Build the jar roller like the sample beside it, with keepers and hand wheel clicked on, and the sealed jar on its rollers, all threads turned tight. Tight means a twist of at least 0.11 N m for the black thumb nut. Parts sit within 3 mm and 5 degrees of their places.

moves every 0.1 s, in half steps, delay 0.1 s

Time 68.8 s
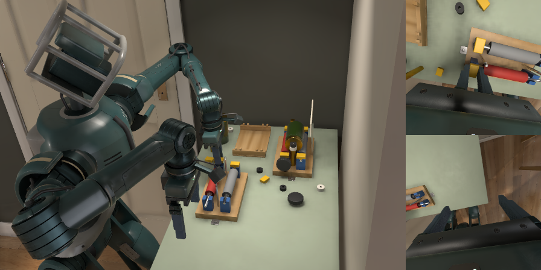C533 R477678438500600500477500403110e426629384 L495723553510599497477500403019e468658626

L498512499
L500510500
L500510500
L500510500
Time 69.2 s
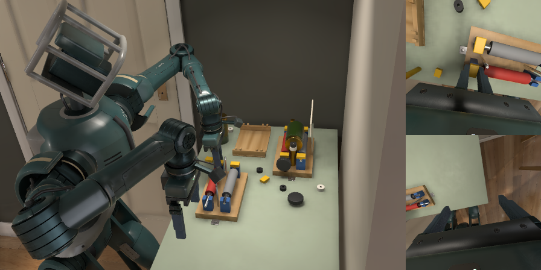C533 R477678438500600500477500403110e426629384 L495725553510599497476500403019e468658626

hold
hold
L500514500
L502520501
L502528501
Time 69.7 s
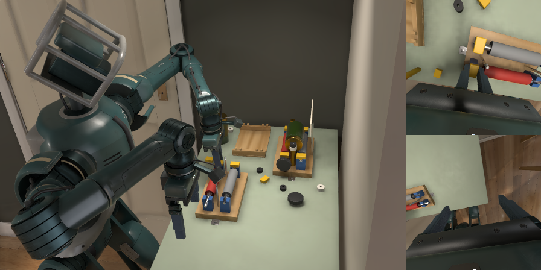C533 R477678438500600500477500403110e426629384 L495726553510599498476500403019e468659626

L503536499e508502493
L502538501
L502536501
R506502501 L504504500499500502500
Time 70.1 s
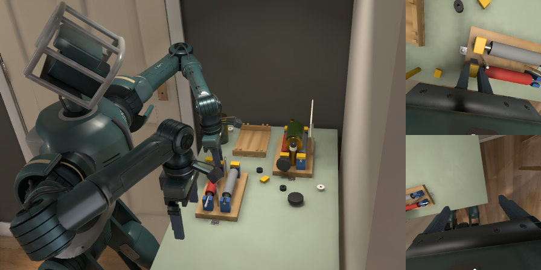C533 R476678438500600500477500403110e425630384 L495726553511599498476500403019e468658625

hold
hold
hold
hold
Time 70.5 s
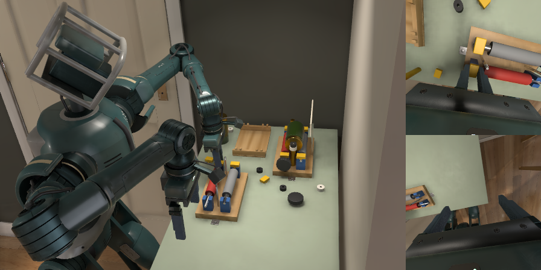C533 R477679438500600500477500403110e425630384 L495726553510600498476500403019e469658625

hold
L503506499
L501508498
L501508498501498498500
hold
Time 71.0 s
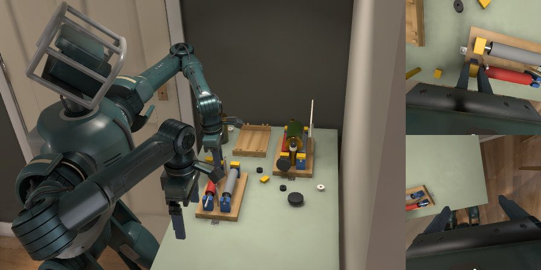C533 R477678438500600500477500403110e425630384 L495726553510599498476500403019e469658625

hold
hold
L502508501498500499510
L503508499498500499508
hold
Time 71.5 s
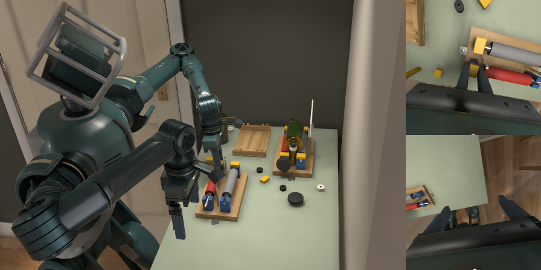C533 R477679438500600500477500403110e425630384 L495726553511599498477501403021e469658625

hold
L501496503
L501482503
L496464512501504503500
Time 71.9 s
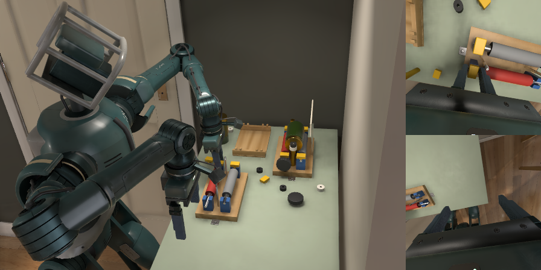C533 R477679438500600500477500403110e425630384 L496726553511599498477500403027e468658626

L487450532500508504500
L481460556502512505509
L475492575502518508500
L473524583502520508500
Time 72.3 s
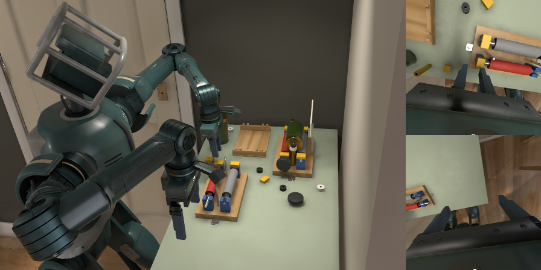C533 R477679438500600500477500403110e425630384 L493718560508600498472500404029e459660630

L473544583502518508500
L477556572503516506500
L483566552504512505500
L491564534503508504500
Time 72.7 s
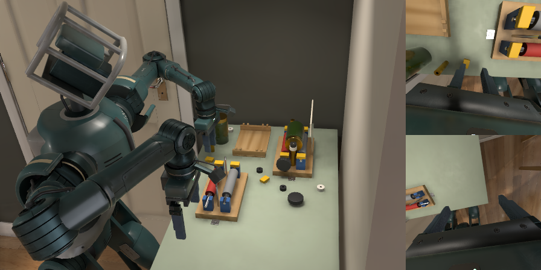C533 R477678438500600500477500403110e425630384 L487728579502600499458500409036e437669637

L496548516
L497528505
hold
hold
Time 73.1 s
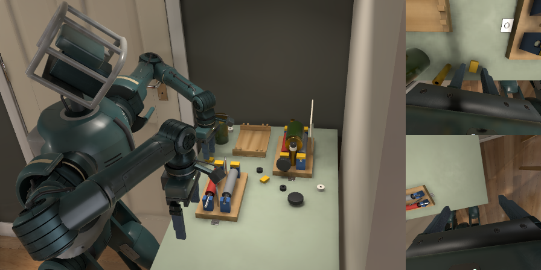C533 R477679438500600500477500403110e425630384 L486736582500600499456500410036e436669637

hold
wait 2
L500508500
L500516500502500501500
L500518500
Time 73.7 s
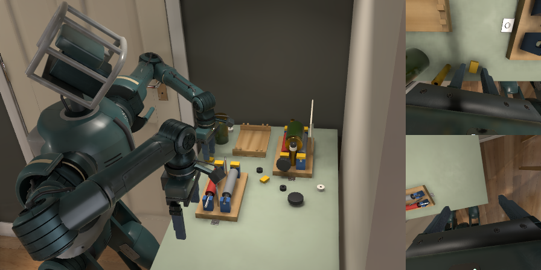C533 R477679438500600500477500403110e425630384 L486737582501600499456500410036e437669637

L500518500
L500514500
L500508500
hold
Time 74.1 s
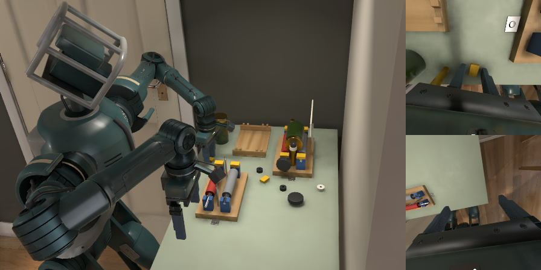C533 R477679438500600500477500403110e425630384 L486741582500600500456500410036e438668637

hold
L500500500500500500464
hold
hold
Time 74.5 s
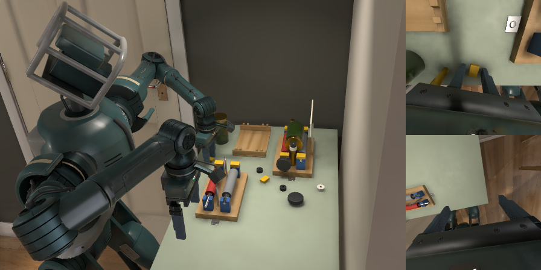C533 R477679438500600500477500403110e425630384 L486741582500600500456500410032e439668637

hold
hold
hold
L500498500
L498486499
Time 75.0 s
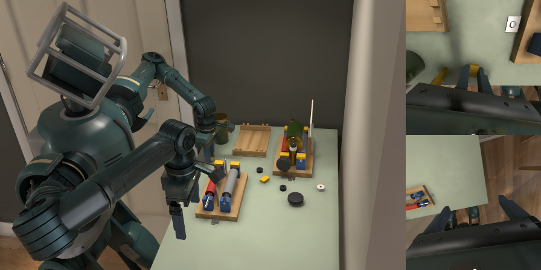C533 R477679438500600500477500403110e425630384 L486741582500600500456500410019e439668637

L500468496
L500442487500498500500
L501420473500496500500
L499418452500496500500
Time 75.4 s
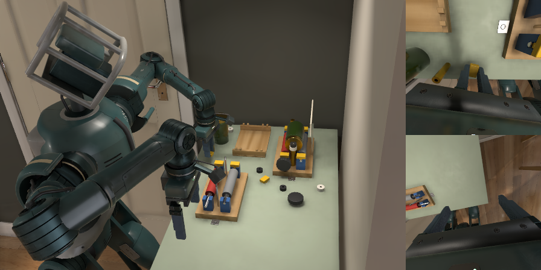C533 R477679438500600500477500403110e425630384 L486732580500600500457500410019e438668637

L499428431500494500500
L498446415502492501500
L498460406501492503500e612452456
L499472400499492502500e613444443
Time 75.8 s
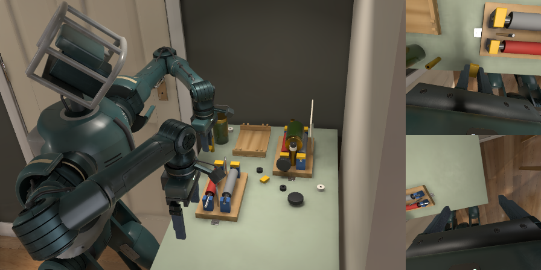C533 R477678438500600500477500403110e426629384 L486717561500600501462501408019e459660631

L498478399498492499500
R500500500 L498482399498490499500
L499482397498490499500
L499482397500490500500
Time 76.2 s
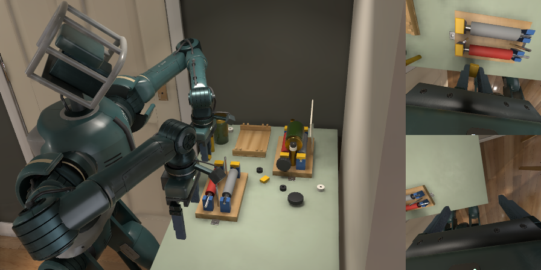C533 R477679438500600500477500403110e426629384 L485713542500600501467501405019e476652619

L499482397499490502500
L499488397497492501500e559470395
L498502403498492499500e548478399
L499538429498494499500e536504420
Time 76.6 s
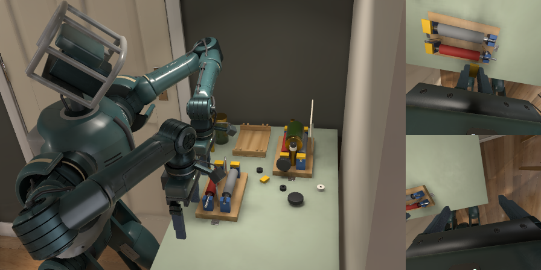C533 R477678438500600500477500403110e426629384 L485709519500600501474501403019e493644596

L501570460498496499500
L501566485
L499544497
L499522502
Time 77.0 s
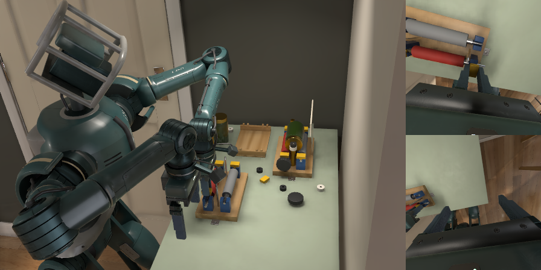C533 R477679438500600500477500403110e426629384 L485721511500600500476500403019e499648583

hold
L502500501
hold
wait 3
L502504501
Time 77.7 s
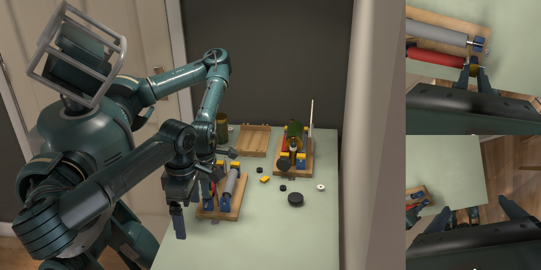C533 R477679438500600500477500403110e426629384 L485723512500600500476500403019e499649583

L502510501499498502500
L502512501
L500510500
L500508500
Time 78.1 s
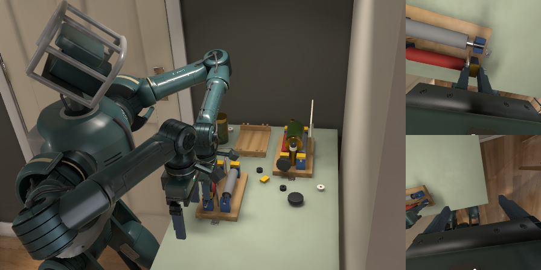C533 R477679438500600500477500403110e426629384 L485725512500600500477500403019e499651583

L500508500
hold
hold
L500514500
L500520500
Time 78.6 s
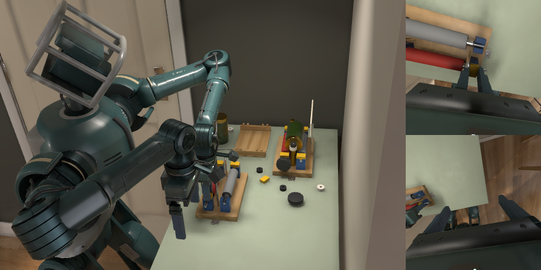C533 R477678438500600500477500403110e426629384 L485725512500600500477500403019e500651583

L500528500
L500536500
hold
hold
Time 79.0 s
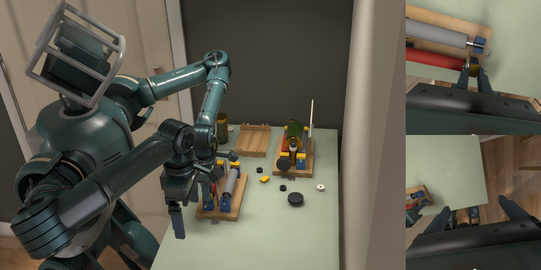C533 R476678438500600500477500403110e426629384 L485726512500600500477500403019e500651583

L502524501
L502514501
L502508501
L501506498
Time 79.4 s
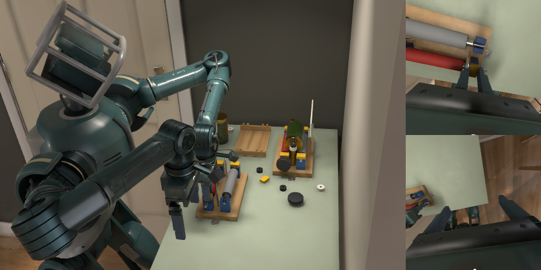C533 R477679438500600500477500403110e426629384 L485726512499600500477500403019e500652583

L501504498
hold
hold
L502504501500500500510
L502504501500500500508
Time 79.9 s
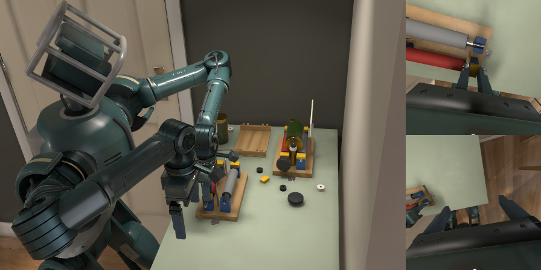C533 R477678438500600500477500403110e426629384 L485726512499600500477500403023e500652583

hold
hold
L498492499
L501480498
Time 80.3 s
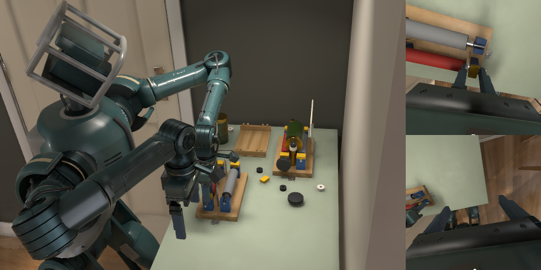C533 R477678438500600500477500403110e426629384 L485726512499600500477500403027e500652583

L502456501e492470507
L505428503500498500500
L522424514500488500509
L546440534500474500500
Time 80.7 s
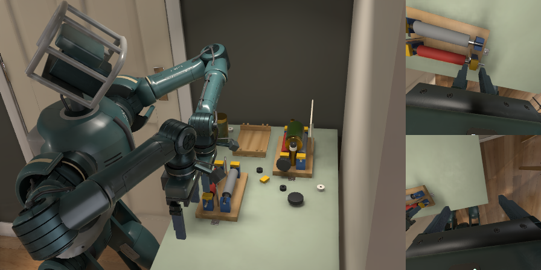C533 R477678438500600500477500403110e426629384 L486714512500600500479500402027e498646585

L563472548500462500500
L571508554500456500500
L574534556502456501500
L574542556503456499500e485522537
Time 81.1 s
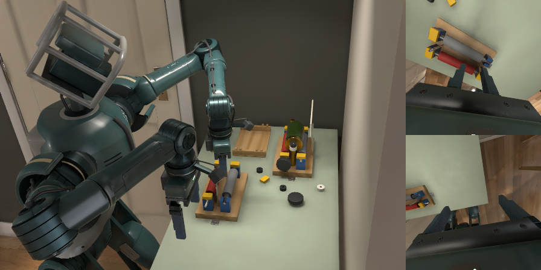C533 R477678438500600500477500403110e426629384 L502712524499600500512500401036e492647598

L574544556501456498500e486520531
L575544554501456498500e488520526
L573544555501456498500
L571546554501456498500
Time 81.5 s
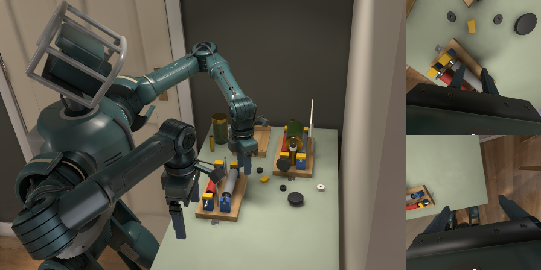C533 R477678438500600500477500403110e425629384 L518722536499600500544500410036e489652604

L568550550501460498500
L559554543501466498500
L542550532501476498500
L523540517500486500500
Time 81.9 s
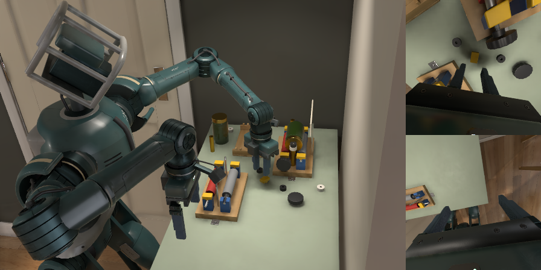C533 R477678438500600500477500403110e426629384 L531733546500600501565501424036e490657605

L508526507
hold
hold
hold
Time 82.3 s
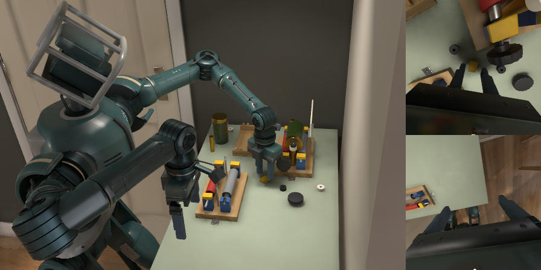C533 R477679438500600500477500403110e426629384 L532736547500600500567501426036e490659605

L500500500
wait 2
L500508500
L498516499
L497520501501498498500
L500520500
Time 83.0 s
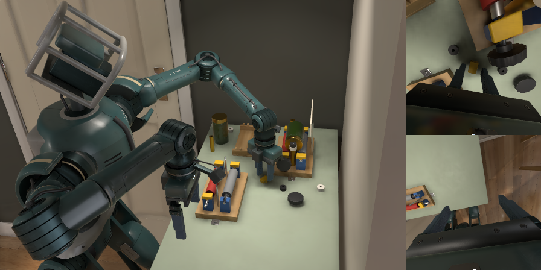C533 R477679438500600500477500403110e426629384 L532739547500600501567501426036e490660604

L500514500e501498498
L500508500500500500464
hold
L500502500
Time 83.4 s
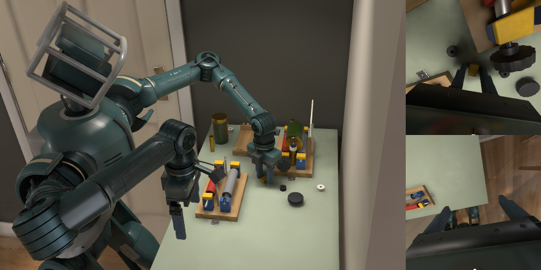C533 R477679438500600500477500403110e426629384 L532741547500600501568500427023e491660604

hold
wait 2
L500498500
L498486499500502500500
L495470493498506499500
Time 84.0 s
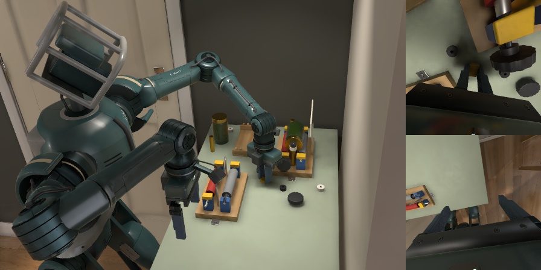C533 R477679438500600500477500403110e426629384 L532741547500600501568501426019e491660604

L481452476499516502500
L466440461499528502500
L454440446500538500500
L443446437500546500500e512468474
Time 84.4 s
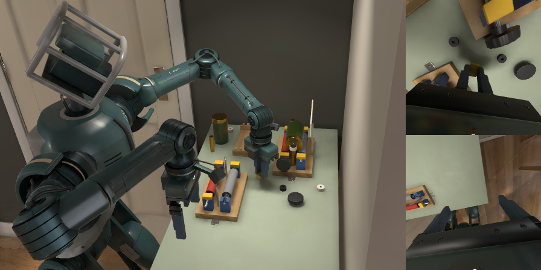C533 R477679438500600500477500403110e426629384 L527730541500600500555500417019e490655603

L439450431500550500500
L439450431499552502500
L439452431501552503500
L439452431502550501500
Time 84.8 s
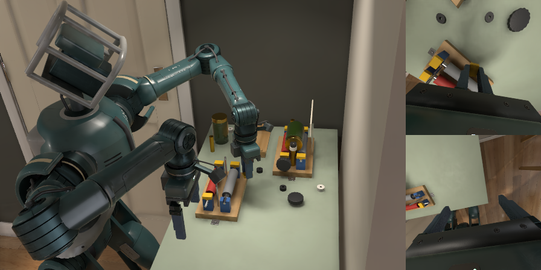C533 R477679438500600500477500403110e426629384 L515720528500600500525500403019e493650598

L438458430500550500500
L440472434499550502500e517478448
L457516449499538502500
L474558468499522502500
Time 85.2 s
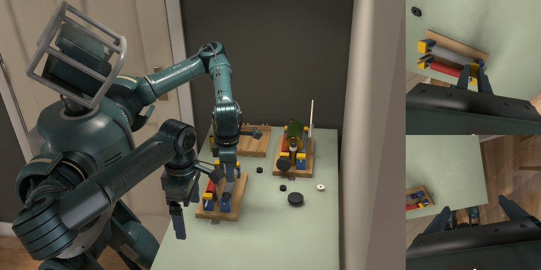C533 R477679438500600500477500403110e426629384 L501711511500600501483501401019e498646584

L487564486499510502500
L495544497
L500520500
L502506501
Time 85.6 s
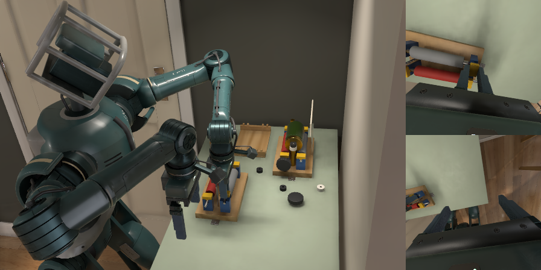C533 R477679438500600500477500403110e426629384 L498722508500600501476501403019e500650581

hold
L500500500
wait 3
L499504502498500499500
L499508502
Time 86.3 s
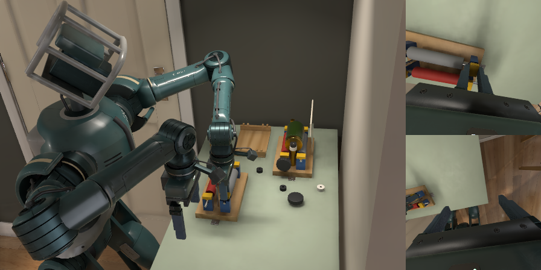C533 R477679438500600500477500403110e426629384 L498723508500600501477500403019e500651581

L499510502
L500510500
L500510500
L500508500
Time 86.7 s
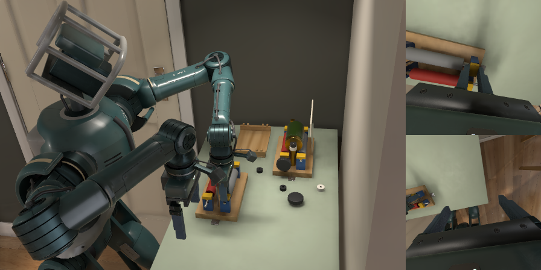C533 R477679438500600500477500403110e426629384 L498725509500600500476500403019e500652582

L500508500
L500508500500500500500
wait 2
L500514500
L500522500
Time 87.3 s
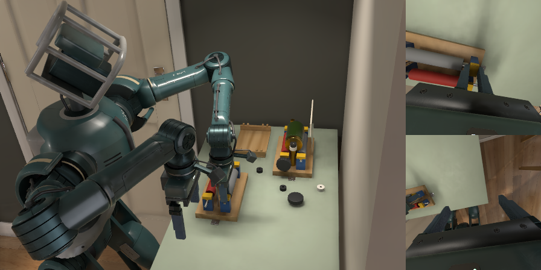C533 R477679438500600500477500403110e426629384 L498725509501600500476500403019e500652582

L500530500
L500538500
hold
hold
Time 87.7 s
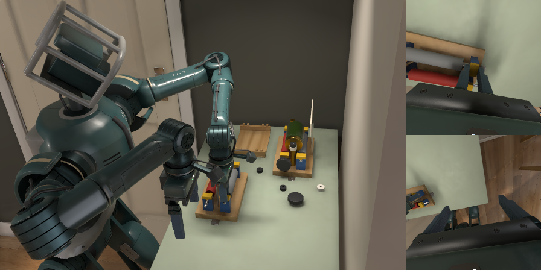C533 R476678438500600500477500403110e426629384 L498725509501600500476500403019e500653581

L500526500e502506496
L500516500e500498500
L500510500
L500506500
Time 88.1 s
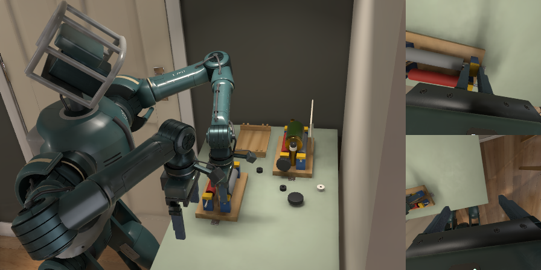C533 R477679438500600500477500403110e426630384 L498725509501600500476500403019e500651581

hold
hold
L500506500500500500510
L500506500500500500508
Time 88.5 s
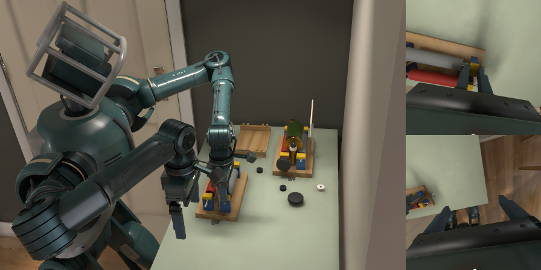C533 R477678438500600500477500403110e426629384 L498726509501600500477500403025e500652581

hold
hold
L500496500
L502484501
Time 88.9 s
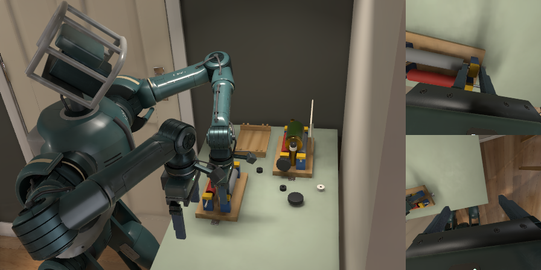C533 R477678438500600500477500403110e426629384 L498726509501600500477500403027e500652581

L505468507500506500500
L517454527501522503500
L532452551500536504505
L543466571500550504500
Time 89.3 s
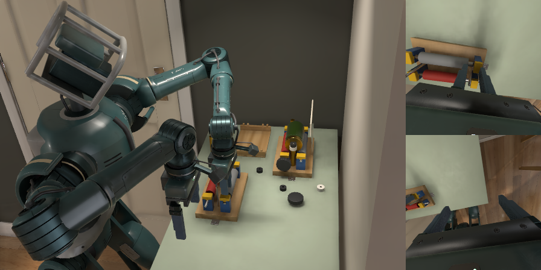C533 R477678438500600500477500403110e426629384 L501718513500600500466500406027e499649585

L549482581503560504500
L554490586504562505500e470504559
L553492588504564505500
L553492588504564502500
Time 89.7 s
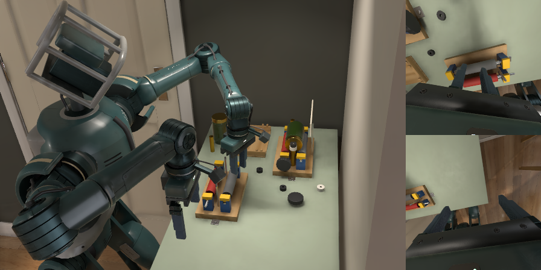C533 R477678438500600500477500403110e426629384 L513714533497600503425499433032e490650602

L554492586504564502500
L556492587505564503500
L556492587506564501500e474500531
L556490587504564500500
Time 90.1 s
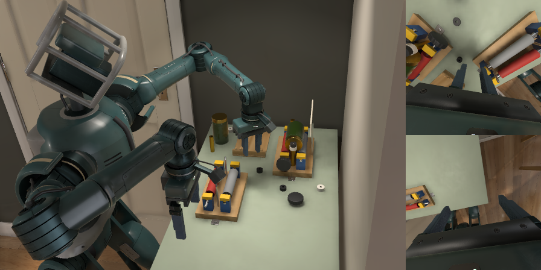C533 R477679438500600500477500403110e426629384 L523712550497600507405499469032e486652609

L556490587504564500500
L556490587505564498500
L556492585505564498500
L556492585505564498500
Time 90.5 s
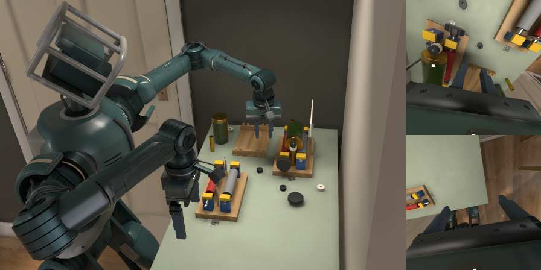C533 R477678438500600500477500403110e426629384 L537710571502599511402500522032e480654616

L556492585505564498500e483498516
L556492585504564497500
L556490585505564496500
L556492585505564496500
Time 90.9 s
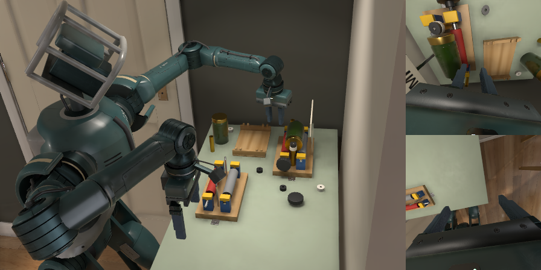C533 R477678438500600500477500403110e426629384 L548708588508599511420500560032e478654618

L557494583505564496500
L556504582503564495500
L555520580502562496500
L546546566502552496500e516516488
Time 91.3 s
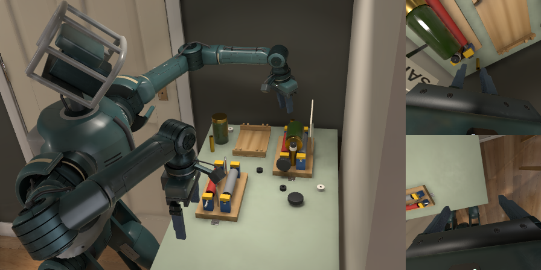C533 R477679438500600500477500403110e426629384 L560708606516598508456500590032e477655618

L535568549500540496500e516518488
L522564528502524496500
L509546509501510498500
L502524501
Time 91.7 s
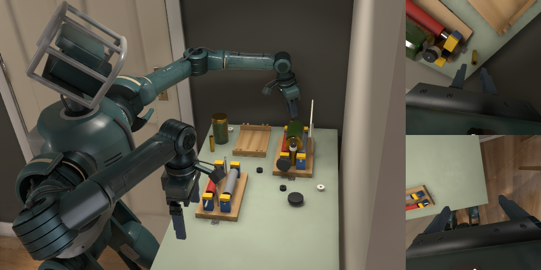C533 R477679438500600500477500403110e425629384 L566721615519598504480500598032e481660615

L500508500
hold
hold
hold
L500508500
